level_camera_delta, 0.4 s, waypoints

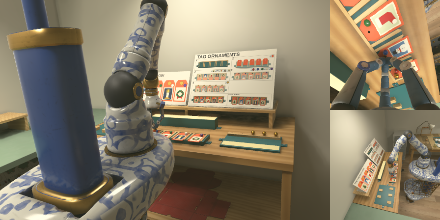R -79 347 1115, 0 100 0, -100 0 -5, 0, tips 0 -6 147, 6 4 147, -7 4 147. Base. Camera 1248, -2 24 97, 100 9 0

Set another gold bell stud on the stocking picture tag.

R513500496500507500501t500503497i494496495m505497496 B500500500
